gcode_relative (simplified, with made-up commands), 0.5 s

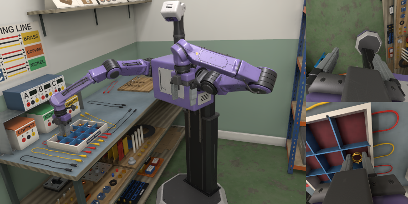R 645 -355 35, 0 0 -100, 44 -90 0, 28. L 318 281 302, 0 0 -100, 0 -100 0, 94. Base. Camera 1055 1009 714, -57 -73 -37, -77 64 -8

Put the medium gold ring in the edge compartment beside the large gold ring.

T1 G91 G1 X0.3 Y0.0 Z-8.2 A0.0 B0.0 C0.0 S1.1
